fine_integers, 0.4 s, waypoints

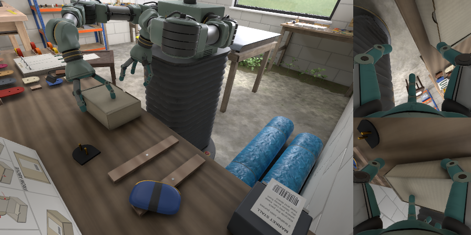R 566 56 871, -4 43 -90, -71 -64 -28, 126, tips 0 -70 147, 61 38 147, -62 35 146. L 350 -2 889, 25 -23 -94, 97 7 24, 100, tips 0 64 146, 48 -27 147, -48 -27 147. Base. Camera 768 664 1242, -59 -55 -59, -71 70 6
56599,5568,87126,-25212,10424,2835,12648,0,-7027,14685,6090,3822,14675,-6236,3508,14626,34966,-204,88899,19334,20150,130,10050,0,6444,14620,4788,-2749,14664,-4779,-2743,14653,0,0,0

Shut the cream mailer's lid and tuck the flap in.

56623,5565,86776,-25326,10420,2462,12388,0,-7024,14687,5995,3646,14680,-5777,3805,14713,34456,-241,89048,19361,20166,126,9559,0,5592,14628,4822,-2758,14664,-4814,-2755,14652,14,5,-4
